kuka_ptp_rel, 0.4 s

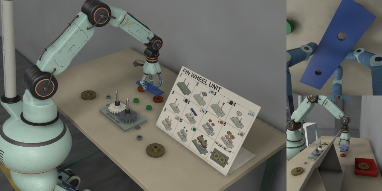R joints 7 33 89 2 50 -9, 529 -65 901, -1 0 -100, 100 1 -1, 45, tips 0 -40 146, 18 18 144, -18 18 143. Torso joints 254. Base. Camera -530 -1317 1883, 53 66 -54, 78 -62 1

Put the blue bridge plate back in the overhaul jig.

PTP_REL {A1 3.99, A2 -14.34, A3 13.02, A4 0.69, A5 1.31, A6 -4.34}
GRIP(30.3)
SET_thumb({thumb_x 0.0, thumb_y -3.6, thumb_z 2.0})
SET_index({index_x 3.3, index_y 1.2, index_z 1.5})
SET_middle({middle_x -4.1, middle_y 1.6, middle_z 2.6})
